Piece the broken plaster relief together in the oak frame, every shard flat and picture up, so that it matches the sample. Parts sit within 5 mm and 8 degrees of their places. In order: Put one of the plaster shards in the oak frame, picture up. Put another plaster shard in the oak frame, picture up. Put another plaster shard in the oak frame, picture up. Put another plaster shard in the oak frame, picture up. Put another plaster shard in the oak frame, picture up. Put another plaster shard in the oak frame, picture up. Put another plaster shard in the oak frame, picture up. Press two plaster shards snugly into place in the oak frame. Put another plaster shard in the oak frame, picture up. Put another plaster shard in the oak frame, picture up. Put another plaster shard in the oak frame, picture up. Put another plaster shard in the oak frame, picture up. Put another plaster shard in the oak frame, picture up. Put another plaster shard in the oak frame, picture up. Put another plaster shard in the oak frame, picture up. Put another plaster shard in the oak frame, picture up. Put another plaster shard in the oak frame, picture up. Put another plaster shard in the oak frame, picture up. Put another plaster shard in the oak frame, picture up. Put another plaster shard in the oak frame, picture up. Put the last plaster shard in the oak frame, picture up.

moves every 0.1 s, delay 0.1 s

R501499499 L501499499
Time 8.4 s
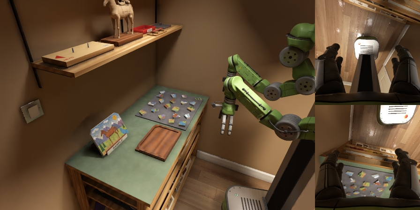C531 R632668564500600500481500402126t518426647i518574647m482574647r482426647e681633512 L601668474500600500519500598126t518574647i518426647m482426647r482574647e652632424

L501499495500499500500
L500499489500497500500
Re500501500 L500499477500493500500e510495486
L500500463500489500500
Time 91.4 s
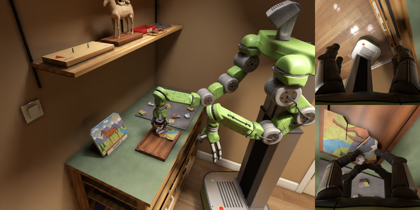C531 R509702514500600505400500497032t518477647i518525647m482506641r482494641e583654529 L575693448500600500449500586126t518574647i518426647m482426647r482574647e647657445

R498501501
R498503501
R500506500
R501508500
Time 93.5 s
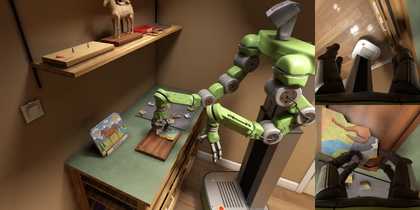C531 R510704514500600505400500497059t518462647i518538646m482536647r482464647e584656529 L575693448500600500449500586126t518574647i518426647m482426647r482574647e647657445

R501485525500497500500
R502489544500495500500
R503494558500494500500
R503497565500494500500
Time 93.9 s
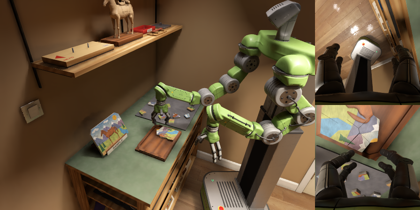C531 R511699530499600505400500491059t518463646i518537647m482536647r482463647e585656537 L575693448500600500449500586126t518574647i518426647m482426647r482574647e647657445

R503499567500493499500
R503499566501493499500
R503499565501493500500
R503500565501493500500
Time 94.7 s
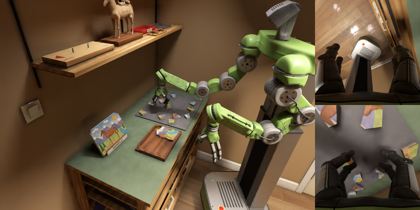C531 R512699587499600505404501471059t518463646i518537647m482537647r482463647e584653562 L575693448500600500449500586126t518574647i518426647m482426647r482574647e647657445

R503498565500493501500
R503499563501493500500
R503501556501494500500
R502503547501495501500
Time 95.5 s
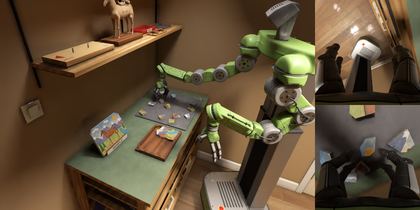C531 R512705624498600504409500458059t518463646i518537647m482537647r482463647e580640581 L575693448500600500449500586126t518574647i518426647m482426647r482574647e647657445

R500504498
R501503498
R501501499
R501500499
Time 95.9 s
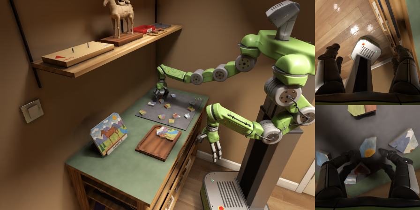C531 R512707624498600505409500458059t518463646i518537647m482537647r482463647e580641581 L575693448500600500449500586126t518574647i518426647m482426647r482574647e647657445

hold
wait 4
R501498498
hold
hold
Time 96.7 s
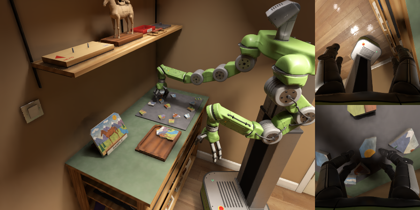C531 R512707624498600505409500458059t518463646i518537647m482537647r482463647e580641581 L575693448500600500449500586126t518574647i518426647m482426647r482574647e647657445

hold
R502504498t500505500i500494500m500494500r500506500
R502508498t500511500i500489500m500489500r500511500
R501508499t500512500i500488500m500488500r500512500
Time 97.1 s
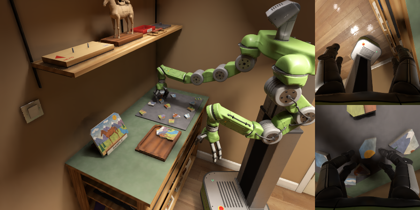C531 R512709623498600505409500458050t518467647i518533647m482532647r482467647e580641581 L575693448500600500449500586126t518574647i518426647m482426647r482574647e647657445

R500505499t500512500i500488500m500488500r500512500
Rt500512500i500488500m500488500r500512500
Rt500502499i500496499m500496499r500504499
Rt500507498i500489497m500490497r500510497
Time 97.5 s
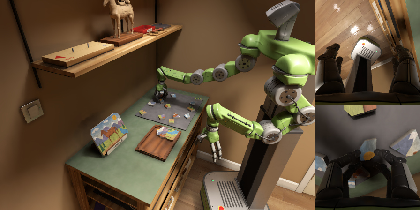C531 R512710623498600505409500458028t518479647i518522647m482519647r482480647e580641581 L575693448500600500449500586126t518574647i518426647m482426647r482574647e647657445

R502501499t500508497i500488496m500491496r500509496
Ri500487496m500490497r500510497
Rt501510498i500486496m500493498r500507498
Rt501511497i500484495m500495499r500505499
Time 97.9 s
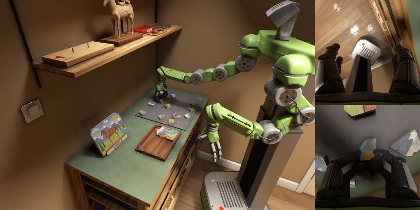C531 R512710623498600505409500458027t518479646i518522646m482510643r482490643e580641581 L575693448500600500449500586126t518574647i518426647m482426647r482574647e647657445

Ri500483494m500496498r500505498
R502500499t500512495i500481493m500496498r500504498
R502493499t500513495i500480493m500496498r500504498
R501485496500499500500t500514495i500479492m500495498r500505498
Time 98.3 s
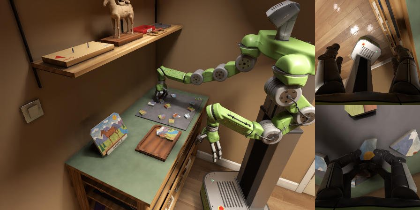C531 R512709623498600504409500458027t518479646i518522647m482507642r482493642e580641581 L575693448500600500449500586126t518574647i518426647m482426647r482574647e647657445

R499474485500492500500t500515495i500477492m500494498r500506498
R498470469500483500500t500516494i500476491m500493497r500507497
R496479452500473500500t500517494i500475490m500492497r500508497
R494491440500466500500t500518493i500474489m500491496r500509496
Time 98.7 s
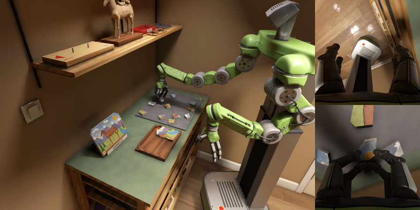C531 R511700612496600504421500438027t518479647i518522647m482506642r482494642e582646574 L575693448500600500449500586126t518574647i518426647m482426647r482574647e647657445

R493498435500463499500t500519492i500473488m500490495r500510495
R493499434500463499500
R494499435500463500500
R494499435499463500500
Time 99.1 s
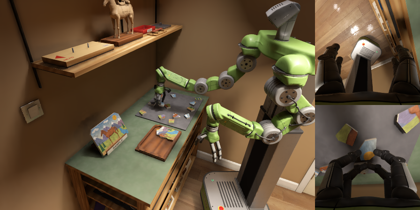C531 R508699584495600503465501407027t518479646i518522647m482505642r482494642e584652561 L575693448500600500449500586126t518574647i518426647m482426647r482574647e647657445

R494499435499463499500
R494499436500463499500
R494500436500464500500
R493499436499464500500
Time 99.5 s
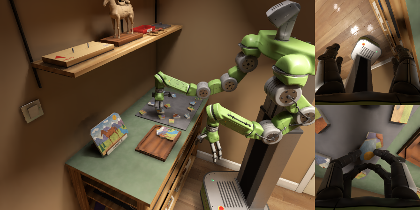C531 R505699557495600500518501402027t518479646i518522647m482505642r482494642e584653550 L575693448500600500449500586126t518574647i518426647m482426647r482574647e647657445

R494499437499464500500
R494499439499464500500e493488475 Le499501500
R495499445499468500500
R495499452499473500500
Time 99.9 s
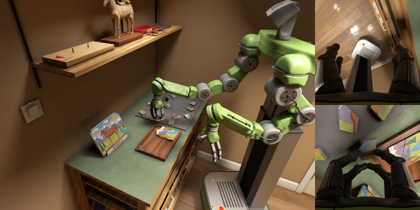C531 R503699531496600497565500424027t518479646i518522647m482505642r482494642e581648539 L575693448500600500449500586126t518574647i518426647m482426647r482574647e647657445

R497501463500479501500
R498501474500485501500
R500502485499491500500
R500502493499496500500
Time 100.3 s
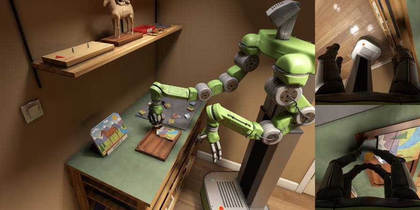C531 R502700518497600496581500442027t518479646i518522647m482505642r482494642e579646533 L575693448500600500449500586126t518574647i518426647m482426647r482574647e647657445

R500502498
R501503500
hold
R501502501
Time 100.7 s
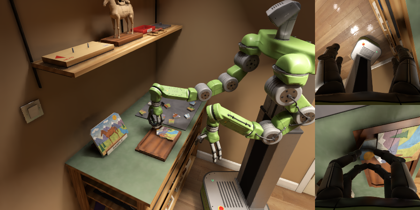C531 R501702518497600496582500442027t518479646i518522647m482505642r482494642e579647533 L575693448500600500449500586126t518574647i518426647m482426647r482574647e647657445

R501501501
hold
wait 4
R501500501
hold
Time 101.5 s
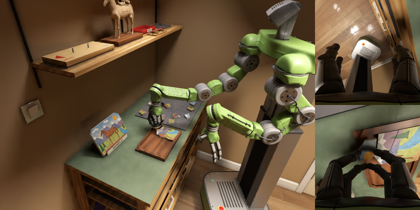C531 R501702518497600496582500442027t518479646i518522647m482505642r482494642e579647533 L575693448500600500449500586126t518574647i518426647m482426647r482574647e647657445

hold
hold
R502499501500499500500
R503501502
R503504502500499500500
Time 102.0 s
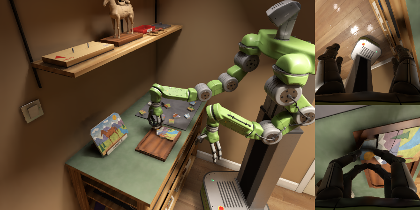C531 R501702518497600496582500443027t518479646i518522647m482505642r482494642e579647534 L575693448500600500449500586126t518574647i518426647m482426647r482574647e647657445

R503506501
R505504499
R508502498
R506501499
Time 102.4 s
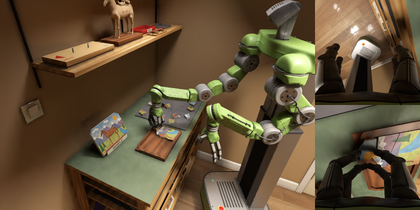C531 R503705518497600496582500443027t518479646i518522647m482505642r482494642e581649534 L575693448500600500449500586126t518574647i518426647m482426647r482574647e647657445

R503501500
R501502500
R501504500
R501503500
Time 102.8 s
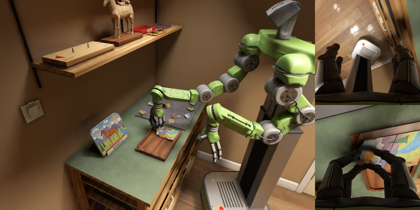C531 R504706518497600496583500444027t518479646i518522647m482505642r482494642e582650534 L575693448500600500449500586126t518574647i518426647m482426647r482574647e647657445

R502502501
R502502502
hold
hold
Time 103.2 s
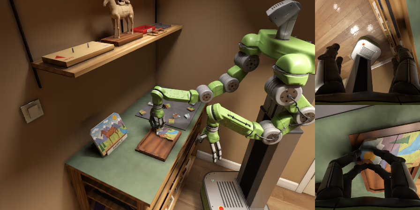C531 R504707518497600496583500444027t518479646i518522647m482505642r482494642e582650534 L575693448500600500449500586126t518574647i518426647m482426647r482574647e647657445

R501501501
R500501500
R500501499
hold
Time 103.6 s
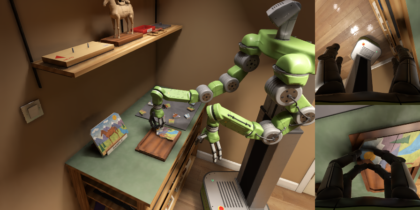C531 R504707518497600496582500443027t518479646i518522647m482505642r482494642e581650534 L575693448500600500449500586126t518574647i518426647m482426647r482574647e647657445

hold
hold
R501501500
R501501501
hold
R502501501
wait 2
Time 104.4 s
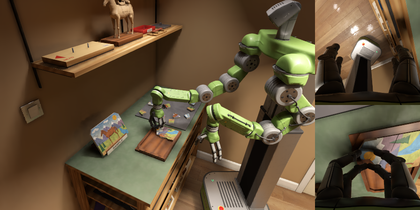C531 R504707518497600496583500444027t518479646i518522647m482505642r482494642e581650534 L575693448500600500449500586126t518574647i518426647m482426647r482574647e647657445

R501501501
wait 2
Rt501516494i500475490m500494497r500507497
R501500501t501505498i500489496m500507502r500493502
Rt500492500i500506499m500523505r500478505
R501499501t500487501i500512500m500528505r500472505
R501496501t500485500i500514500
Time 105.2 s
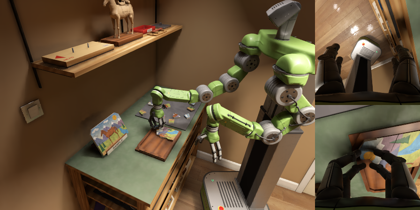C531 R504707518498600496583500444035t518474646i518525646m482522646r482478646e581650534 L575693448500600500449500586126t518574647i518426647m482426647r482574647e647657445

R501493501t500490500i500510500
R501491500t500497500i500504500
R501491500t500501500
R501493500
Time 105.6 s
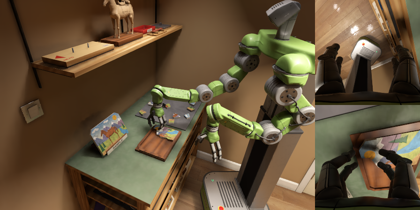C531 R504704518497600496582500443054t518465647i518535647m482534647r482466647e581649534 L575693448500600500449500586126t518574647i518426647m482426647r482574647e647657445

hold
hold
hold
R503495502t500505500i500495500m500495500r500505500
R506491506500499500500
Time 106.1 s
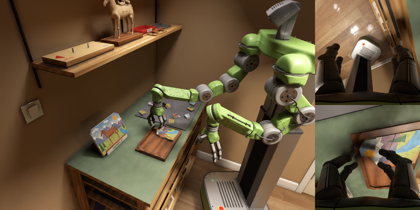C531 R504702519497600496583500444052t518466647i518534647m482534647r482466647e582649534 L575693448500600500449500586126t518574647i518426647m482426647r482574647e647657445

R513490515500496500500t500505500i500495500m500495500r500505500
R519492524500493500500t500505500i500495500m500494500r500506500
R522496527500493500500t500505500i500495500m500494500r500506500
R521499525500493500500t500505500i500495500m500494500r500506500
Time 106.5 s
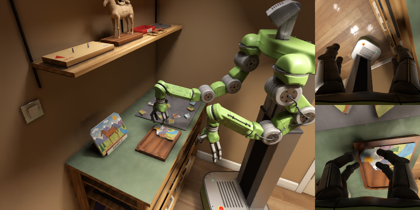C531 R511699527497600495587500450039t518473647i518528647m482527647r482473647e588652538 L575693448500600500449500586126t518574647i518426647m482426647r482574647e647657445

R517501520500494500500t500505500i500495500m500494500r500506500
R513502515500496499500t500505500i500495500m500494500r500506500
R508502509t500505500i500495500m500494500r500506500
R504502504501499500500t500505500i500495500m500494500r500506500
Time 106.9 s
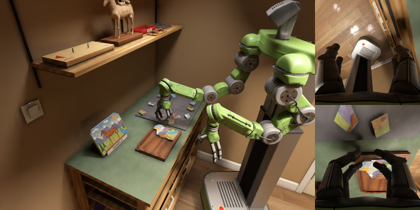C531 R516700534498600495590500456027t518479647i518522647m482520647r482480647e593655541 L575693448500600500449500586126t518574647i518426647m482426647r482574647e647657445

R502502501t500505500i500495500m500494500r500506500
R501502500500499500500t500505500i500495500m500494500r500506500
R501501500t500505500i500495500m500494500r500506500
R501501500t500505500i500495500m500495500r500505500
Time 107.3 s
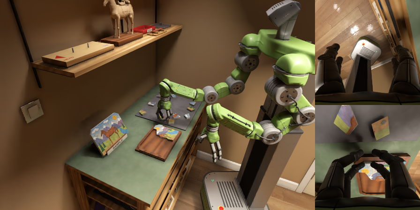C531 R516701534497600495590500457015t518485647i518517647m482513647r482487647e593655541 L575693448500600500449500586126t518574647i518426647m482426647r482574647e647657445

Rt500505500i500495500
Rt500503500i500495500
Rt500504498i500493497m500493497r500507497
Rt500501500i500498500m500500499r500500499
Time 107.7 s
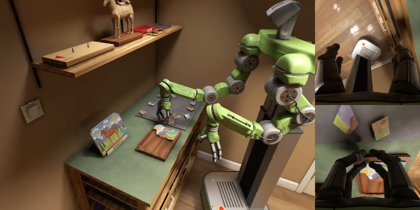C531 R516701534497600495590500457004t518490646i518511646m482509647r482491647e593656541 L575693448500600500449500586126t518574647i518426647m482426647r482574647e647657445

Rm500501500r500499500
Rt500499501
R501500501
R500506500
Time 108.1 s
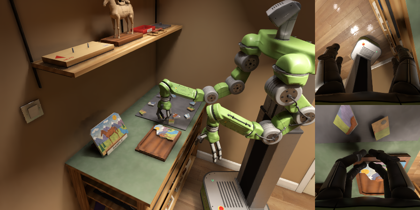C531 R516702534497600495590500457004t518491646i518510647m482510646r482490646e593656541 L575693448500600500449500586126t518574647i518426647m482426647r482574647e647657445

R500513499
R500514499
R501512500
R501508500
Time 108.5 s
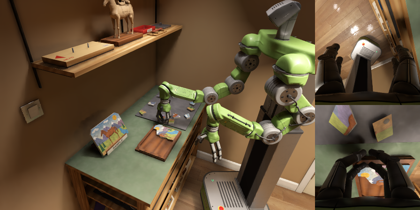C531 R516707534497600495590500457004t518491646i518510647m482510646r482490646e593657541 L575693448500600500449500586126t518574647i518426647m482426647r482574647e647657445

R501506499
R500503498
R499501497
R499499495
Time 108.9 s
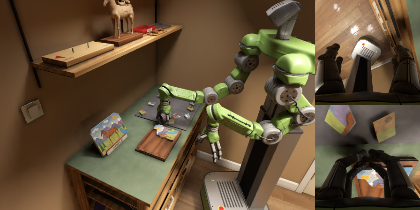C531 R516709533497600495590500457004t518491646i518510647m482510646r482490646e593658541 L575693448500600500449500586126t518574647i518426647m482426647r482574647e647657445

R498499495
R498499495
R498499495
R499499496
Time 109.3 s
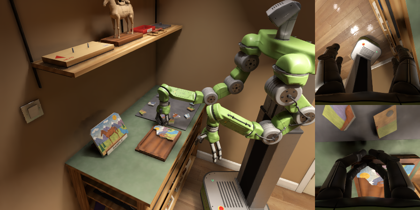C531 R514709531497600495590500457004t518491646i518510647m482510646r482490646e592657540 L575693448500600500449500586126t518574647i518426647m482426647r482574647e647657445

hold
R501499499
R501499499
R501499500
R502498502
R503493503
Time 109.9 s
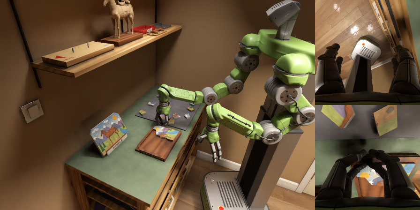C531 R514709531497600495590500457004t518491646i518510647m482510646r482490647e592657540 L575693448500600500449500586126t518574647i518426647m482426647r482574647e647657445

R502488503
R502487501
R501488500
hold
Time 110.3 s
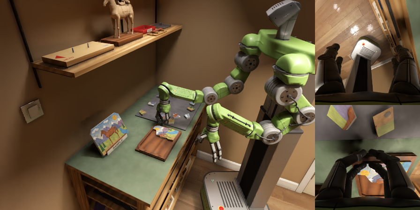C531 R515705531497600495590501457004t518491646i518510647m482510646r482490647e592656540 L575693448500600500449500586126t518574647i518426647m482426647r482574647e647657445

R500497500
hold
hold
R497497495t500497500i500502500m500503500r500497500
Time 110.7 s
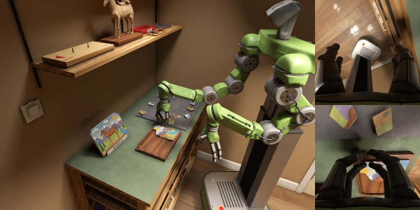C531 R515703531497600495590500457004t518491646i518510647m482510646r482490647e592656540 L575693448500600500449500586126t518574647i518426647m482426647r482574647e647657445

R492494488t500491500i500508500m500508500r500492500
R486491480t500486500i500513500m500514500r500486500
R482490474t500483500i500517500m500517500r500483500
R482490476t500482500i500519500m500519500r500481500
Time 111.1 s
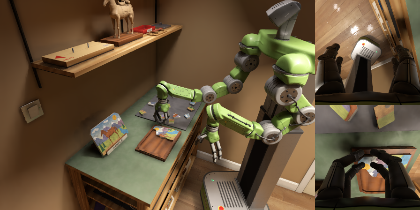C531 R510701525498600495590500457023t518480647i518519647m482519646r482481647e586651536 L575693448500600500449500586126t518574647i518426647m482426647r482574647e647657445

R487492481t500482500i500520500m500519500r500481500
R493494488t500482500i500520500m500519500r500481500
R497496494t500486500i500515500m500515500r500485500
Rm500510500
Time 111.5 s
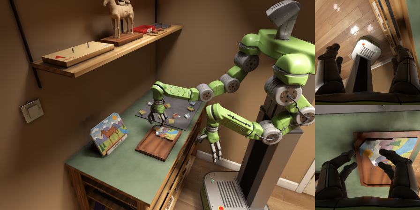C531 R505698518498600496590500457068t518458647i518541647m482541647r482459647e581647534 L575693448500600500449500586126t518574647i518426647m482426647r482574647e647657445

R500499500
hold
hold
hold
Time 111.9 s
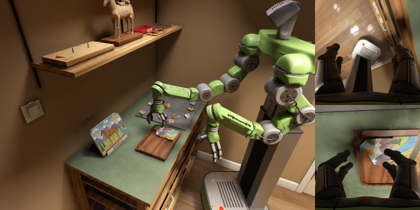C531 R504698518497600495590500457079t518452647i518547647m482548647r482453647e581647533 L575693448500600500449500586126t518574647i518426647m482426647r482574647e647657445

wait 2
R501499507500502500500t500506500i500496500m500495500r500505500
R501499515500503500500
R501499529500505500500i500496500r500505500
R501499541500507500500t500503500i500495500m500496500r500504500
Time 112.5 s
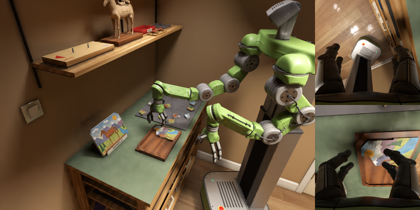C531 R504698522497600496589500454071t518457647i518544647m482544647r482456647e582648536 L575693448500600500449500586126t518574647i518426647m482426647r482574647e647657445

R501500549500508500500t500505500i500493500m500493500r500507500
R501500552500508500500t500501500i500498500m500498500r500502500
R501499548500508500500t500505499i500493499m500493499r500507499
R501499541500507500500t500499500i500501500m500501500r500498500
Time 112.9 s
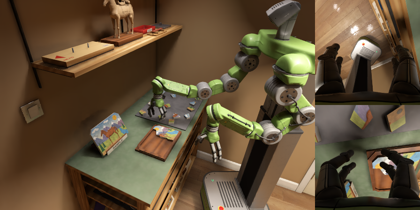C531 R504698543497600495583500444063t518461647i518540647m482539647r482461647e582648546 L575693448500600500449500586126t518574647i518426647m482426647r482574647e647657445

R501499531501505500500r500498500
R501499522501504500500
R501499513
R501499508500501500500
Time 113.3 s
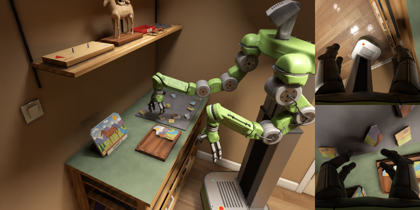C531 R504698555497600496578500438064t518460647i518540647m482540647r482460647e582648550 L575693448500600500449500586126t518574647i518426647m482426647r482574647e647657445

hold
hold
hold
hold
hold
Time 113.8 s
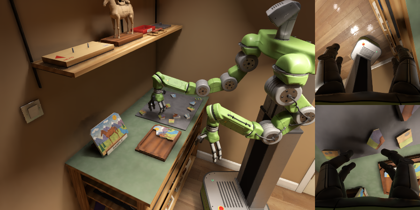C531 R504698556497600496578500438064t518460647i518540647m482540647r482460647e582648551 L575693448500600500449500586126t518574647i518426647m482426647r482574647e647657445

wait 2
R501499499 B503499505
B513498518
B526497534
B536497545
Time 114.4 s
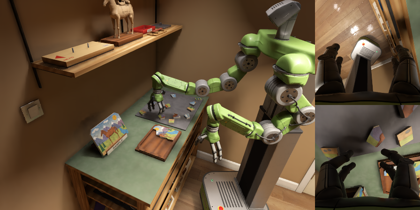C531 R499697551496600495580500440064t518460647i518540647m482540647r482460647e573648547 L574692445499600500446500584126t518574647i518426647m482426647r482574647e644657445

R495504499 B537497546
B531497538
B517498522
hold
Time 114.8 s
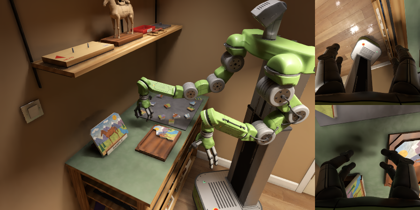C531 R477700531498600495587499450064t518460647i518540647m482540647r482460647e556648537 L563693435501600500436501577126t518574647i518426647m482426647r482574647e637657444

hold
hold
hold
hold
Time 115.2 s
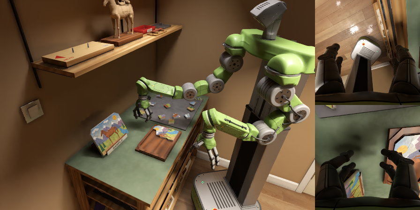C531 R480697531497600495587501451064t518460647i518540647m482540647r482460647e557648538 L567692435499600500436500577126t518574647i518426647m482426647r482574647e638657444

hold
hold
hold
hold
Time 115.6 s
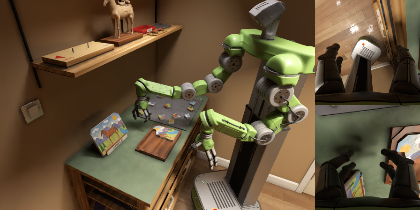C531 R478699530498600495587500451064t518460647i518540647m482540647r482460647e556648537 L565693435500600500436500577126t518574647i518426647m482426647r482574647e638657444

hold
R499500507500501500500
R496501516500503500500
R494501530500505500500
